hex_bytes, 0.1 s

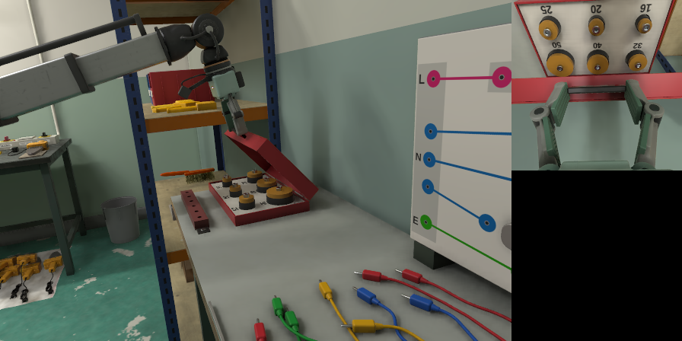R -55 120 849, 20 98 7, -33 0 95, 66. Camera 310, -2 26 97, 100 8 0

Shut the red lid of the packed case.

8B180288D800800800697
